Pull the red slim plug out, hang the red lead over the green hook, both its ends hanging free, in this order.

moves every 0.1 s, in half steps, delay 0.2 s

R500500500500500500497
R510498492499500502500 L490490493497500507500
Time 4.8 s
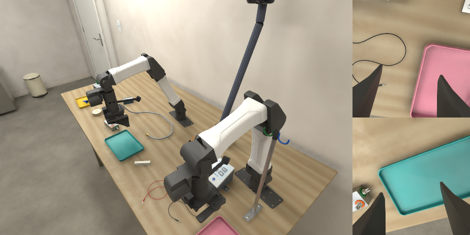C535 R427653465502600500549498413075 L520656348501600502551501414075

R528492478498500504495 L474476484490500517500
R548490463 L455456473482502529500
R567484450496500505496 L439432461474502543500
R578478441 L427410453466504555500
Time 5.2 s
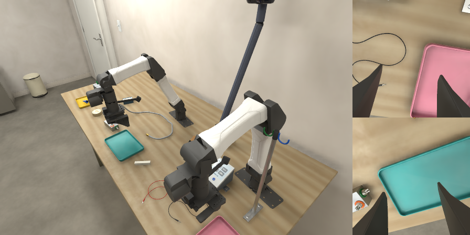C535 R430654463504600500550498413065 L518655348498600500551501414075

R580474440497502507497 L426394450463502560500
R582476447497504505500 L430386452462502559500
R586478452502504501496 L433382454462502558500
R588480457504506502500 L435376455462502558500
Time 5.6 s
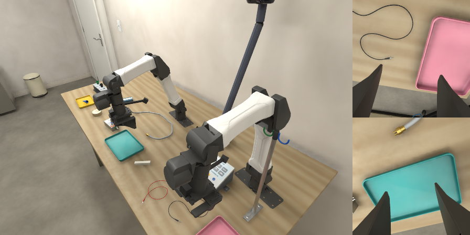C535 R441651455502600499552498415058 L509642342475596486550501414075

R585478458505506503497 L437368455462502558500
R584476457505506504500 L444358459464502558500
R583472454502506505496 L453350463463500560500
R580478451501506507500 L463342470463500560500
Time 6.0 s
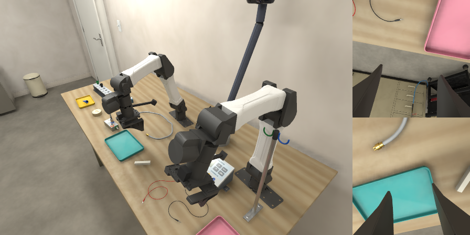C535 R453650447503600501554499416051 L502627338453584473550500413075

R577486447501506507496 L474336475463500560500
R576490445499506506500 L482328481463500560500
R574490440498506508497 L489322486463500560500
R574492435497506507500 L497320492463500560500
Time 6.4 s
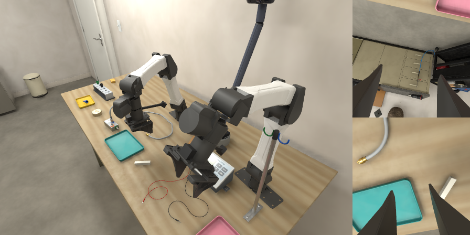C535 R463649440502600502555500416047 L499611335437568463550500413075

R570496429494506508496 L505318498463500560500
R569504426494506508500 L517318506464500558500
R568514428495506506497 L528318511464500558500
R569522426497504505500 L541316517464500558500
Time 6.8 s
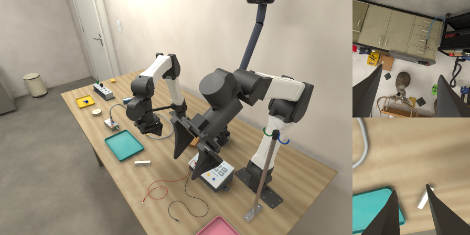C535 R476648431500600499556499417037 L499587336421541454550499414075

R570524424497504505496 L552316522464500558500
R572524425 L562314529465500561500
R573524428495504506497 L571312533465500561500
R576524436497504505500 L579314539465500561500
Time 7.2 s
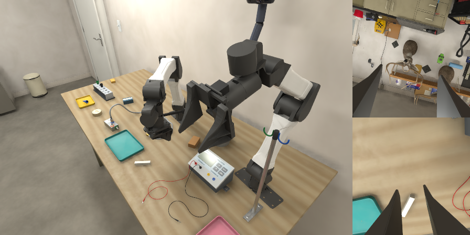C535 R487651422499600498557499418030 L506564339415514449551499414075

R577524443502504505496 L589318546466502559500
R576524445504504506500 L596324555467502557500
R577526447506504505500 L599334563469504558500
R572526454 L593352565471504553500
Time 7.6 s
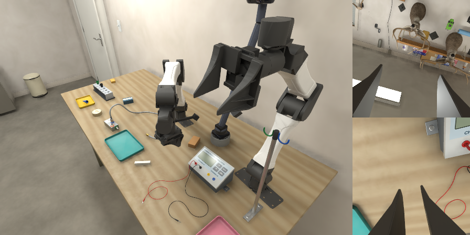C535 R499653414498600497558499419026 L518542344416485448553497415075

R565526460506504505496 L583378558476504546500
R555524466 L564410543484504534500
R545520474
R532516484505504504500 L523464517495504515500
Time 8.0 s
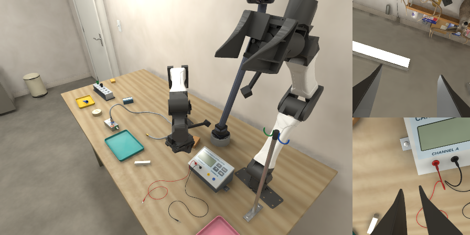C535 R508656408497600498559500419022 L528527351420465451553498415075

hold
R509510495
hold
hold
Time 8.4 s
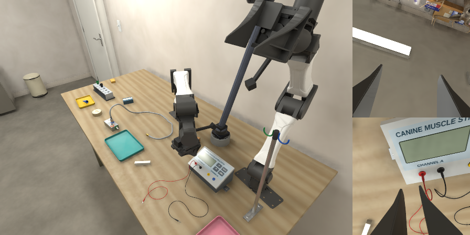C535 R512656406497600498558500419022 L531524351422461451553498415075

R511516485502500501500
R528526464498498495500
R529544461500498491500
R519562473505496489500
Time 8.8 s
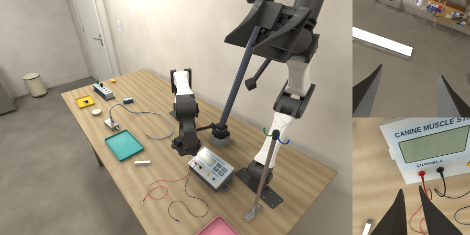C535 R512657405497600498558500419022 L531524352421461453552499415075

R510570489509496486500
R502568496511496485500
R502558501
hold
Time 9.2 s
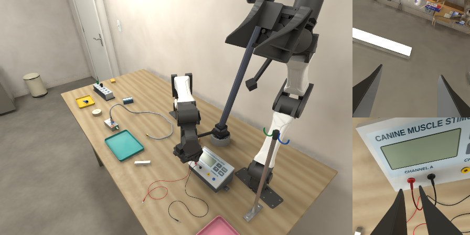C535 R514663402501600500559499419022 L531524352421461453552499414075

R498536499
hold
R499522502504498495478
hold
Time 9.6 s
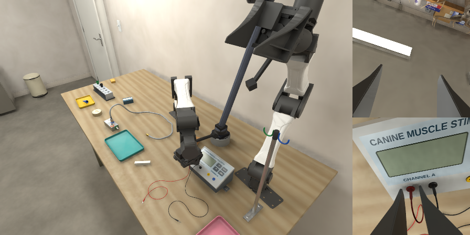C535 R514666402503600501560499420022 L531524352421461453552499414075

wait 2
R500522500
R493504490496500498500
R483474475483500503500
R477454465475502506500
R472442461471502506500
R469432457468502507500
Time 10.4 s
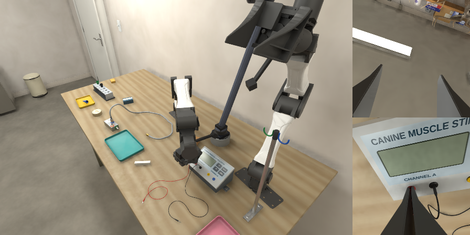C535 R513665402503600501560499420003 L531524352421461453552499414075

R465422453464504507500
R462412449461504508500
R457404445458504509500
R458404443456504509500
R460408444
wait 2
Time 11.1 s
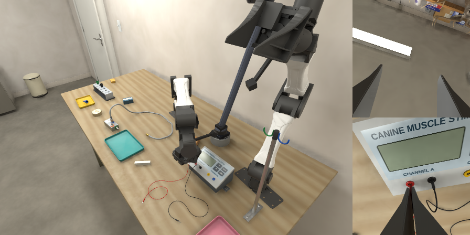C535 R510660398501600493558493419004 L531524352421461453552499414075

hold
hold
R475494502493498501500
R456510515495498497500
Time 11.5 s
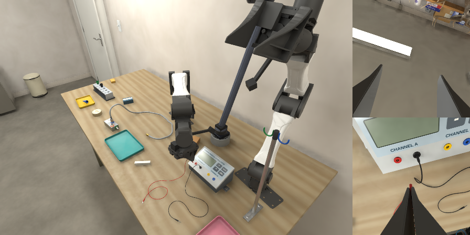C535 R509656396500599485558488419003 L531524352421461453552499414075

R429530529498498495500
R409544540503498493500
R417550532508496488500
R440556521514494484500
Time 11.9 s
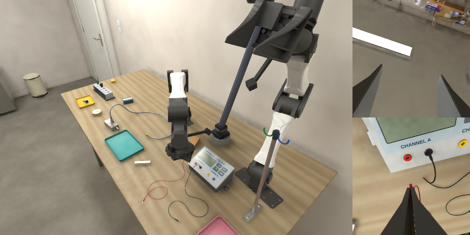C535 R502661400501599490557491418003 L531524352421461453552499414075

R468554512517490482500
R490562508523488478500
R500568509528490478500
R505562513528490478500
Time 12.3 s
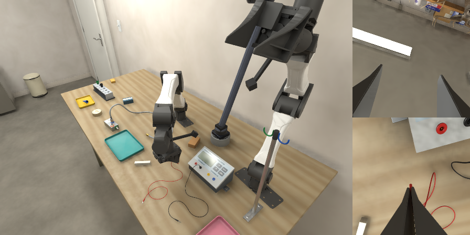C535 R493669402507600497557494418003 L531524352421461453552499414075

R502546514525494479500
R500534513522496481500
R499522513
R499516513
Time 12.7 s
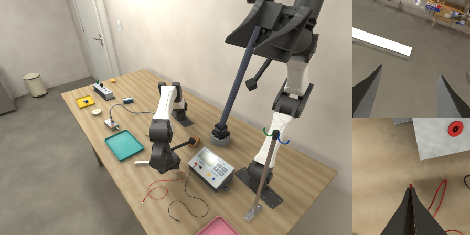C535 R493676403514599508559498419003 L531524352421461453552499414075

hold
hold
hold
R500512504505498494522
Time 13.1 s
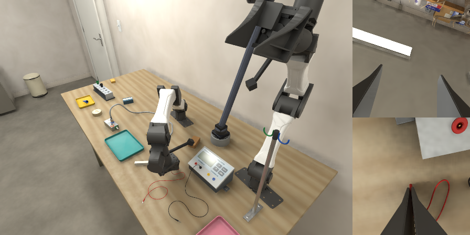C535 R493676404516598510559499419003 L531524352421461453552499414075

hold
hold
hold
R497504501502498496500
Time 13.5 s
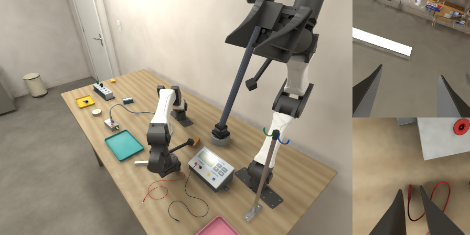C535 R493677404516598511559499420025 L531524352421461453552499414075

R488476492494494504500
R474448484485490513500
R456434475482484520500
R439432470479478526500
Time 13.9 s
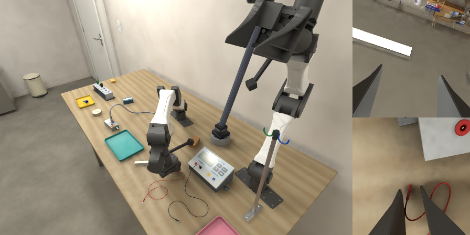C535 R493675404516598510560498420025 L531524352421461453552499414075

R418450458475474530500
R403478448474470532500
R389508449478470534500
R382526450480468535500
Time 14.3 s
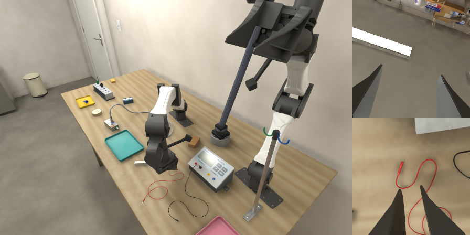C535 R484665396503600495568494427025 L531524352421461453552499414075

R382536450482468534500
R388532452480468533500
R403524453482472529500
R420520459484476526500
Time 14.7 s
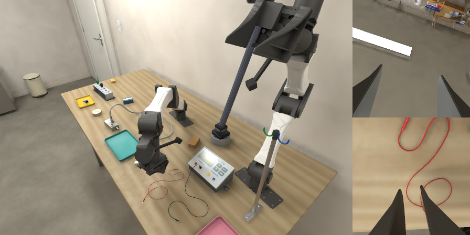C535 R472668392493599487576497435025 L531524352421461453552499414075

R444518470
hold
hold
R481520493
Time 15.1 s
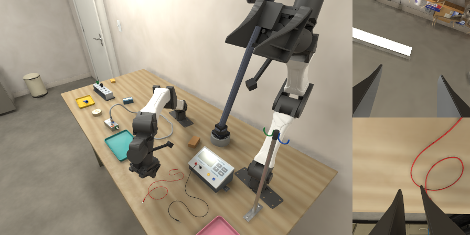C535 R464668387485597479582500442025 L531524352421461453552499414075

hold
R484520497
R484520497503498503500
R486526498504498502500
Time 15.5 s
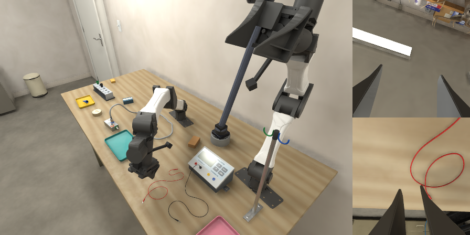C535 R464668387485596478582500443025 L531524352421461453552499414075

R491538496506498496500
R493552492508496493500
R490566484
R490570484505496494500
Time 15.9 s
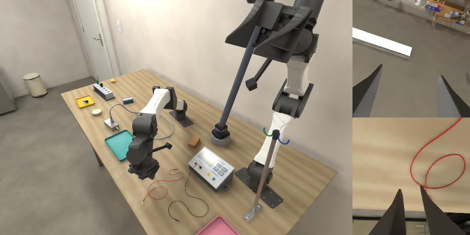C535 R463670385485596478583500444025 L531524352421461453552499414075

R493564497
R496548505
R495536502
R494530499
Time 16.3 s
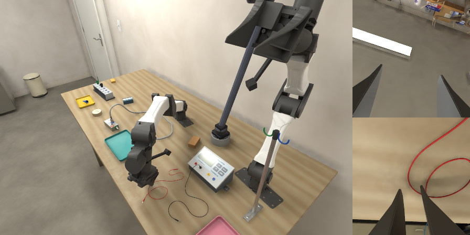C535 R463677384487597481583500444025 L531524352421461453552499414075

R493530497499498497500
R493538497
hold
R493538497
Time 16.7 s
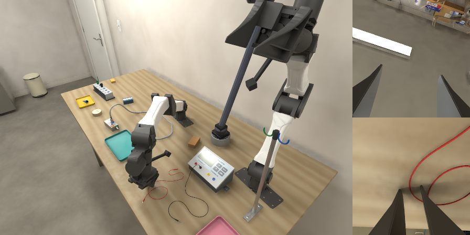C535 R463678384488597481583500445025 L531524352421461453552499414075

hold
hold
R493538497501498498475
hold
hold
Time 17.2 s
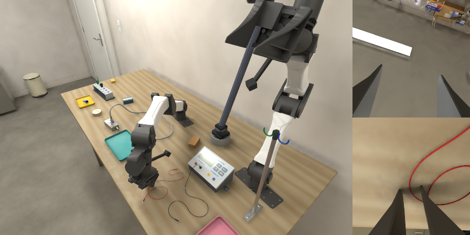C535 R463679384489597480584498445012 L531524352421460453552499414075

R490538502504500500500
R492526503503498503500
R496488505497496507500
R502450505491492514500
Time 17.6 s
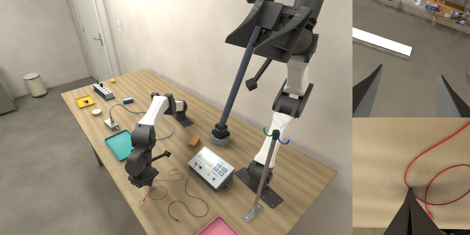C535 R463679384489597479584498445000 L531524352421460453552499414075

R506420507489488519500
R506396507486484525500
R509374495482480529500
R512366488478476534500
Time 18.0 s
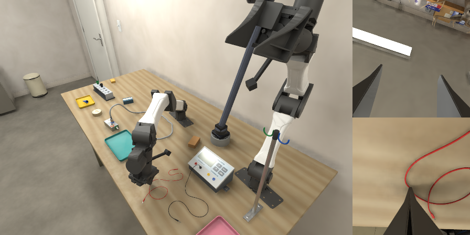C535 R464674386485596478585501448000 L531524352421460453552499414075

R513366486478472538500
R512370488479470541500
R508368484479468545500
R505362476477466549500
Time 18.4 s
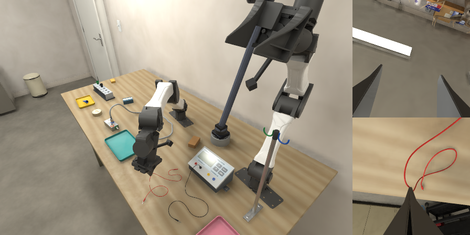C535 R467657384475591467590509457000 L531524352421460453552499414075

R501360474478464552500
R500360471480464553500
R498354471479464554500
R498348471477464553500
